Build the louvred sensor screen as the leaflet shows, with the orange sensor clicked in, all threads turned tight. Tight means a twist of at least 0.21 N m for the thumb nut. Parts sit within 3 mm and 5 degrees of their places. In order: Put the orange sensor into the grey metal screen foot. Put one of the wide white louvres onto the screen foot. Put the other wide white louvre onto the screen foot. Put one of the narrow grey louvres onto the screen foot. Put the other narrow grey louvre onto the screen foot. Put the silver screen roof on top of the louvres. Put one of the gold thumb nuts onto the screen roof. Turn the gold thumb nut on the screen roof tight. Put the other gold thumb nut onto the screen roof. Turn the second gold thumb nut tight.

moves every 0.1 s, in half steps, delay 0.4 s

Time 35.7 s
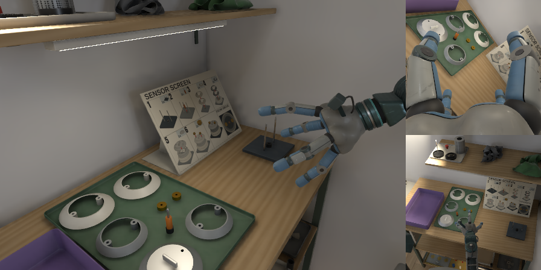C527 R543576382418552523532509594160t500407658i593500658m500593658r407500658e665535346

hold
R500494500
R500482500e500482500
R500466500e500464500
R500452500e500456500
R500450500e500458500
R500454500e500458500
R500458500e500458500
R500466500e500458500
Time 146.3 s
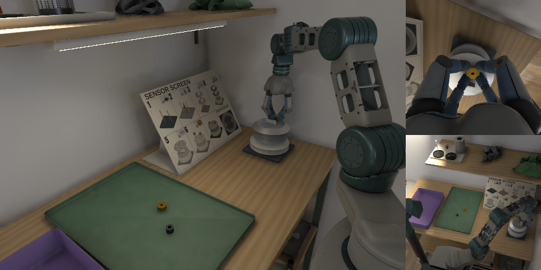C527 R566601488500600500545500411021t500480656i519500656m500519656r479500656e584524419

R501484497500406500500t500496499i504500499m500504499r496500499e512504501
R499492498500390500500
R500498500500384500500i504500500m500503500r499500500
R500500500500384500500t500498501i504500501m500503501r498500501
R500500500500384500500t500498501m500503502r498500501
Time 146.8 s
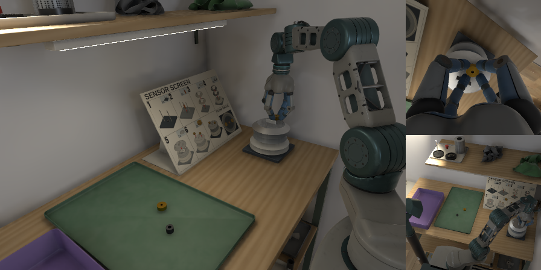C527 R566599488500600500576500435026t500476657i521500656m500521656r476500657e586524418

R498500501500384500500t500498501i503500501m500503502r498500501
R500498500500384500500e512510505
R500500500500384500500m500502500
R502500499500384500500m500501500r499500500
R500500500500384500500
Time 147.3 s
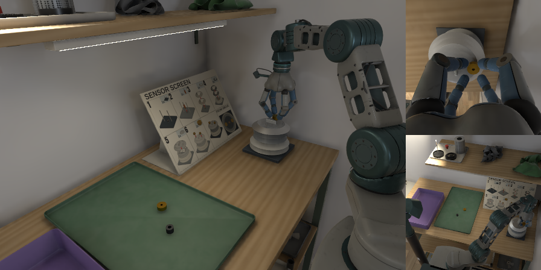C527 R566598488500600500594500534034t500473657i526500657m500526657r473500657e587525419

R499500498499384498500
R500500500499384498500
R498500501500384500500e507512505
R498500501500384500500
R502500499500384500500
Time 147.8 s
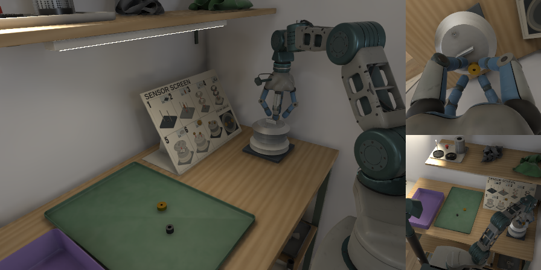C527 R566598488500600500515500599037t500472657i528500657m500528657r472500657e589527419

R499500498500384500500
R500500500500384500500
R502498499500384500500e506510503
R500500500500384500500
R500500500500384500500
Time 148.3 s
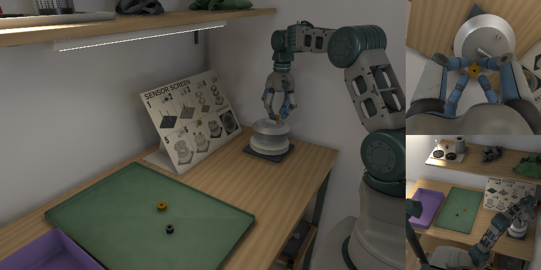C527 R566598488500600500420500560037t500472657i528500657m500528657r472500657e591529420

R498500501500384500500
R500500500500384500500
R500504500502384499500
R500510500502384499500
R499510498500384500500e504512500
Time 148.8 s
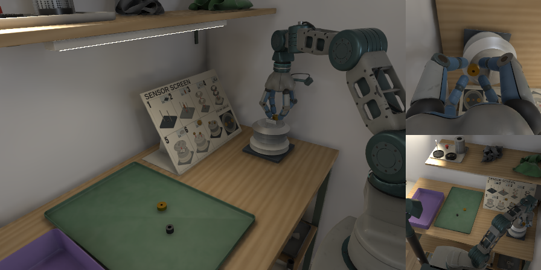C527 R566598488500600500405499469037t500472657i528500657m500528657r472500657e592531420

R499508498500390500500
R503504501500430500500
hold
R498500501
hold
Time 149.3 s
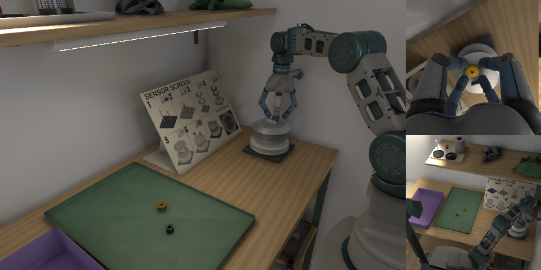C527 R566600487500600500492500400037t500472657i528500657m500528657r472500657e592533420

Rt500505500i495500500m500494500r505500500
R500502500500502500500t500504499i497500499m500496499r504500499
R500504500500506500500t500512495i482500492m500482492r518500492
R500502500500512500500t500504500i496500500m500496500r504500500
R502500499500518500500t500497502m500502502r496500502
